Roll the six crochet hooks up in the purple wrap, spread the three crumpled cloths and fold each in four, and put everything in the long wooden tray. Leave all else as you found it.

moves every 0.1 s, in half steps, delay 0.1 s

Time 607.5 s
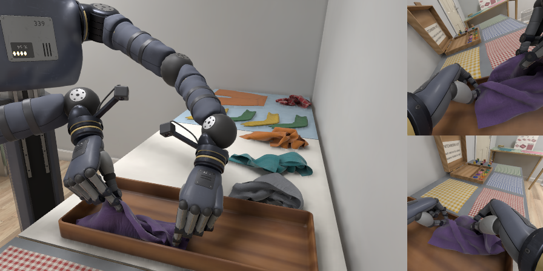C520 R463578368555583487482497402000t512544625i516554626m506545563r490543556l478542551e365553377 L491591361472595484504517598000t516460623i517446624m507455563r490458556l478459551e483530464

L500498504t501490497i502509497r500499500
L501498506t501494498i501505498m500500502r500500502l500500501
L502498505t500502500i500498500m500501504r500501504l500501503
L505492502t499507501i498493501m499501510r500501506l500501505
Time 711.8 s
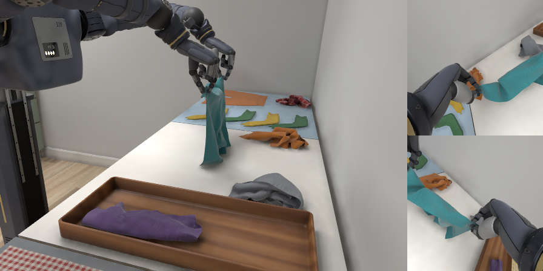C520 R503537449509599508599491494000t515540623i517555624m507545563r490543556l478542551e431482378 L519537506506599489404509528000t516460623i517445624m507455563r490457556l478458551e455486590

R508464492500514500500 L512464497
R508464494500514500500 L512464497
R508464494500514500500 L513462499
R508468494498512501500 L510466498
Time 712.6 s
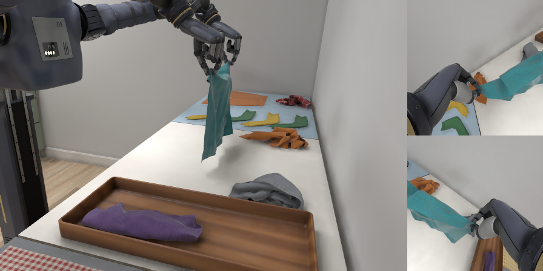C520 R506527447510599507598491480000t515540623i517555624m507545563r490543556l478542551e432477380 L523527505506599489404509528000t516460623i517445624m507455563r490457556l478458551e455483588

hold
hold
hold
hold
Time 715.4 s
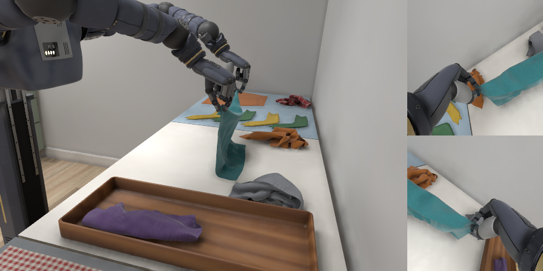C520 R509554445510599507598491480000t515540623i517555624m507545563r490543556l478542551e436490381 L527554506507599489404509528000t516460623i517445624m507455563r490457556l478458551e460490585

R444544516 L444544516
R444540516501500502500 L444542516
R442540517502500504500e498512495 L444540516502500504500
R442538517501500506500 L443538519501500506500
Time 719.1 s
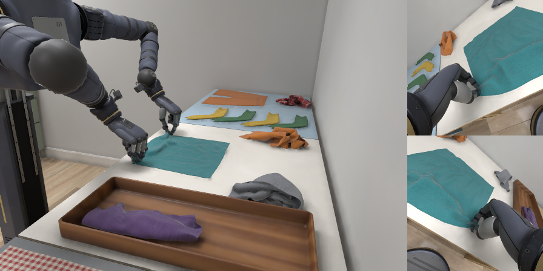C520 R452596459501600508598500480000t514539623i516555624m507545564r490542556l478541551e436519385 L471597522498600492404501528000t516461623i517445625m507455564r490457557l478459551e438508603

R494500501t501491501i499508501m499499509r500499505l501498506e501502502 L494500501t499508501m500501506r500502507l501502507
R495500502t500488501i498514501 L496500500t499512501i498489501
R495500502t500495501i499510501r500500502 L496502502i499494500m500500502r500501503
R495502502t500492500i499515500l500500502 L496502502t500513500i499489500l500500501
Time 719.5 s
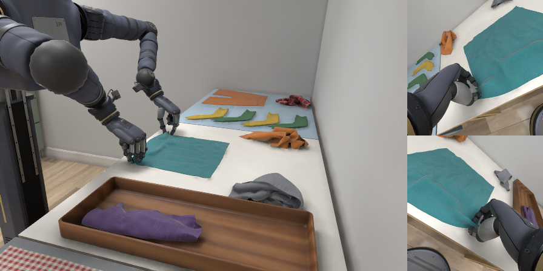C520 R450596459501600508598500480013t515527624i515567625m506543574r490541563l478539558e436520386 L469596523498600491404501528011t515471624i515435625m507457571r490460565l479461559e437508604

R496502500t500497500i499509500r500500502 L495502502t500508500i499493500m499500502
R496502500t500492500i499514500r500500502 L495502502t501513500i500488500m499500502
R494502501t500495500i499509500 L496502502
R495502502t500492500i500512499l501500500 L496502502t500512499i500490499
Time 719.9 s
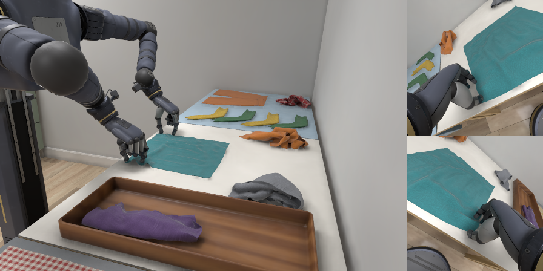C520 R449596459502600508598500480024t515522625i515578625m506543574r490541565l478539560e436520386 L468596523498600492404501528025t515481624i515425625m506457573r490460566l478461559e437508604

R496502502 L495502502i500493499m500500501
Rt500495500i500505500 Lt500507500
R497500499t500496500i500497501 Lt500495500i501505500
Rt500496500i500493501 Lt500485500i501514500m500500497r500500498l501499498
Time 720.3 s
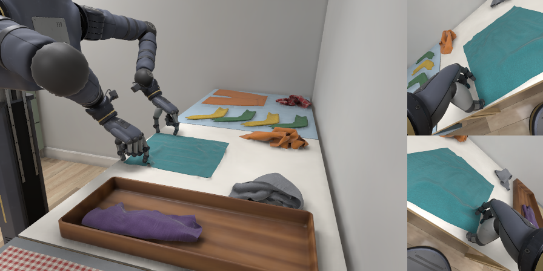C520 R449597459501600508598500480034t515516624i514587625m506543574r490541566l479539560e436521386 L468597523498600492404500528037t515489623i515418624m506457574r490460566l478461559e436508604

Rt500498500i500491501 Lt501478498i502520498r500500497
Rt501500500i501492500 Lt501482498l501499497
R500496500t500501500i501494500 L502494499m500500497r500500497
R500482500 L502480499t499513502i498488502m500500502r500500502l500500502
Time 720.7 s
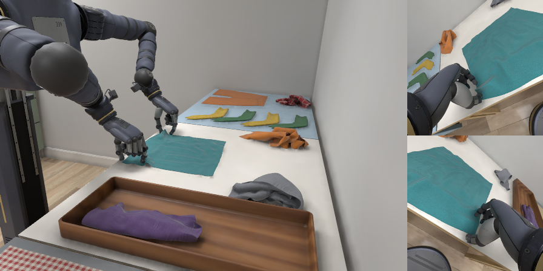C520 R448596459501600508598500480031t515514624i515577625m506543574r490541566l479539560e436520386 L468596523498600492404500528006t516468622i517437623m506457571r490460563l479460556e436508604

R503470497i500499500 L503468501i498486503r500500502l500500502
R504466494i500502500e502472490 L506464504m500500502
R507466490502500499500e499470487 L512466503t500506501i500495501m500499502r500500502l500501501
R518466486504504498500e493472479 L522468501496500502500i500498500
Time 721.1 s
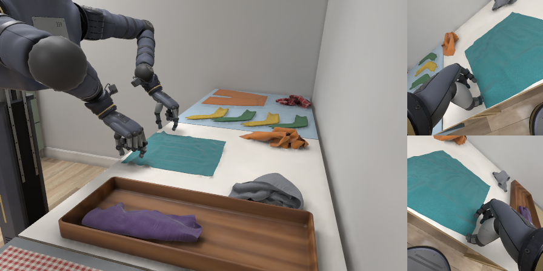C520 R449590458502600508598500480030t515515624i515577625m506543574r490541566l479539560e436515384 L469590524498600492404500528027t515482624i515424626m506457573r490460565l479460558e432506607

R532470477504508498500i500501500e488474473 L536468497t500502500i500498500
R548470470504508498500e484470468 L554470494496500502500
R565472463504508500500t500499500i500501500e479466463 L572472490496500500500t500502500i500499500
R577472455504508500500e476464460 L586472486494500501500
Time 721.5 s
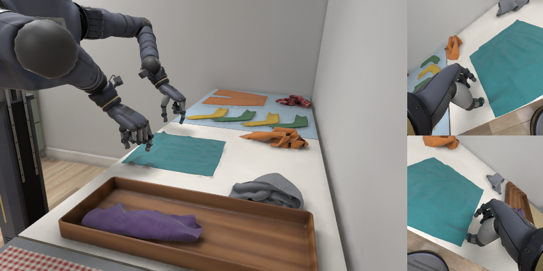C520 R459583452503599511597500474031t515515624i515578625m506543574r490541566l479539560e433509376 L480583523497599488404500528031t515485624i515421626m506456574r490460566l478461559e433504606

R571476458504506498500e478468464 L578476488t500501500
R540486476 L543486494
hold
hold
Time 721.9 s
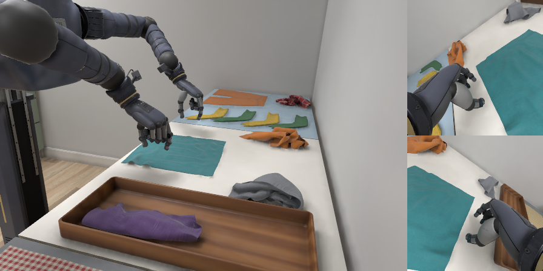C520 R469579446504599513596500472032t515514624i515579625m506543574r490541566l479539560e430504372 L491579521496599487404500528032t515486625i515421626m506456574r490460566l478461559e438504604

hold
hold
R500502500
L499502498
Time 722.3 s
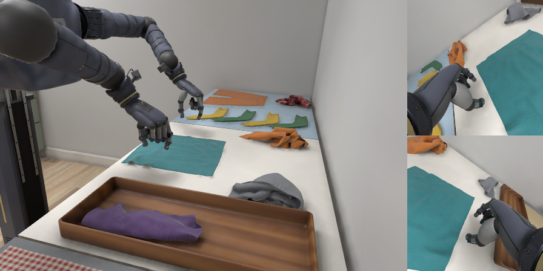C520 R469580447504599513596500472032t515514624i515579625m506543574r490541566l479539560e430505372 L491579521497599487404501528032t515486624i515421626m506456574r490460566l478461559e437504604

R498502501
hold
hold
hold
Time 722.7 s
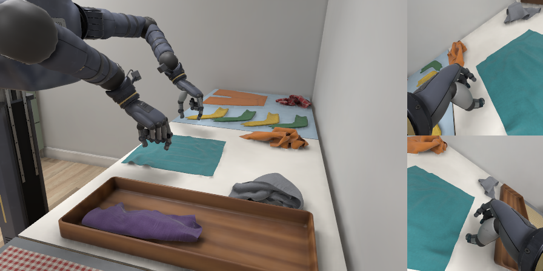C520 R469580447504599513596500472032t515514624i515579625m506543574r490541566l479539560e430505372 L491580521497599487404501528032t515486624i515421626m506456574r490460566l478461559e438504604

R518520507496500502500t500501500 L499520483504500498500t500499500
R536542513490498502500i500499500 L501542467510498498500i500501500
R541548513488498503500t500506500i500495500m500500499l500500499 L502548464512498497500t500494499i500505499m500500499r500500499
R538542512488500503500t500501500i499500500m500500501l500501500e527512541 L503542466512498497500t500499500i500501500m500501500r500499500
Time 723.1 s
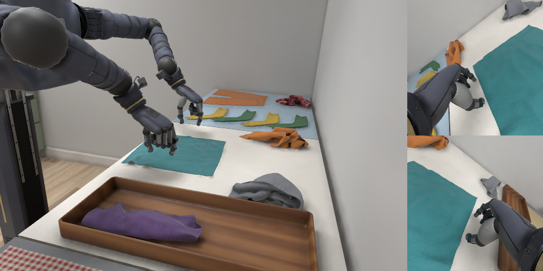C520 R476588449502600506596500473028t515517624i515576625m506543574r490541566l479539559e434508378 L491588515498600493404500527028t515483624i515424625m506456574r490460566l478461559e447506598

R524534509487500501500t500505500i500495500m501500500l500500499 L500534476512498497500t500495500i500505500r500500499
R514526507489498500500t500499500i500501500m500500501l500500501 L498528486511498495500t500501500i500499500m500500501r500500501
R506522504494498501500 L497524493507500497500t500501500
R503520501 L498520496
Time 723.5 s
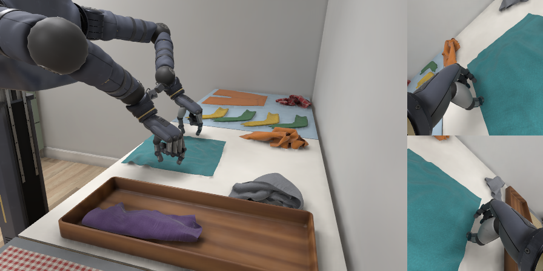C520 R479594450501600500596499474028t515517624i515577625m506543574r490541566l478539560e438511385 L491594512501600500404501527028t515483624i515424625m506456575r490460566l478461559e454510591

R499518498 L500518500
R497516499l501500500 L500514500
R500512500 L500510500
R500508500 L500508500
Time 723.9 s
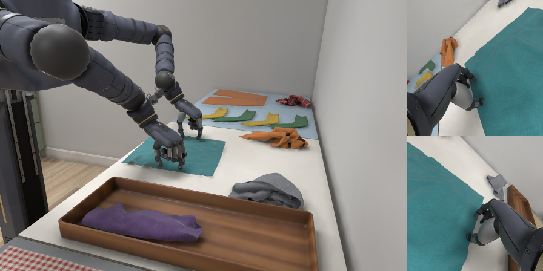C520 R479596450501600500596499474029t514516624i515577625m506543574r490541566l479539560e438513385 L491596512501600500404501527029t515483624i515423625m506456575r490460567l478461559e455512591

hold
hold
hold
Rt501503500i500497500 Lt501497500i500503500r500500499
Rt501510499i501490499m500500498r500500498l500500498 Lt501490499i500509499m500500497r500500497l501500499
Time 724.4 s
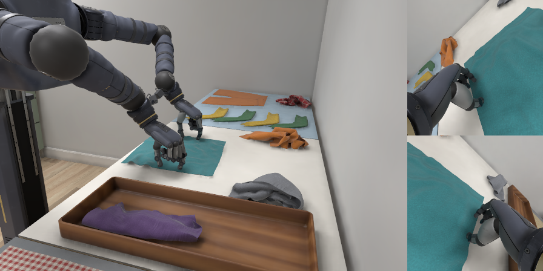C520 R479596450501600500596499474028t514517624i515577625m506543574r490541566l479539560e438513385 L491597512500600500404500527029t514483624i515423625m506456575r490460566l478461559e455512590

Rt502517497i502484497m500500497r500500497 Lt501483498i501515498l501500497
Rt501517497i501485497m500500497l501500497 Lt502483497i502515497m500500497r500500497
Rt501513498i501489498m500500497r500500497l501501497 Lt501487498i501511498m500500497r500500497
Rt500503500i499497500m500500497r500500497 Lt500495500i500504500m500500497r500500497l501499498
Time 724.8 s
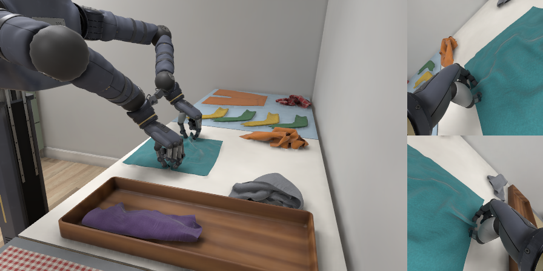C520 R479597450501600500596499474003t516534621i517561623m506543571r490540563l479539557e438514385 L491597512500600500404500527004t516466622i517439623m506456571r490460563l479461556e455512590

Rt500498501i499501501m500500497l500500498 Lt500501501i499499501m500500497r500500497l501499498
Rt500497502r500500498l500500498 Li499497501l500500498
Rt499495502i499505502m501500500r500501500l501500500 L500502500t499505501i499496501m501500500r500499500l501500500
Rt499491502i499508502m500500502r500500502l500500502 Lt499509502i499492502m500501503r500500503l500500503
Rt499488502i499510502m500500505r500500504l500500503 Lt499511502i499490502m500500505r500500504
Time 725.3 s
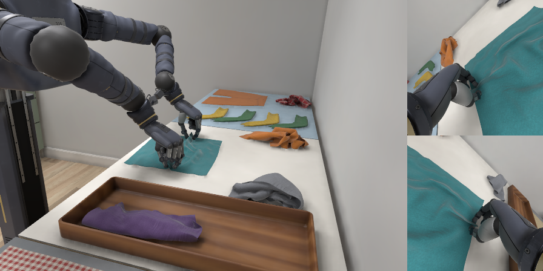C520 R479597450501600500596499474004t516534622i516562624m507543568r490541560l479540555e438513385 L491597512501600500404501527005t516467622i516438624m507456568r490460561l479460555e455512590

Rt499489502i499509501r500500504l500500503 Lt500511502m499500505r500501503
Rt500490502i499508501m500501503r500500502 Lt500509501i499493501m500500502r500500502l500500502
Rt500492501i499506500m500501502r500500502l500500502 Lt500508501i499495500m500500502r500500502
Rt500492501 Lt500507501i499496500l500500502
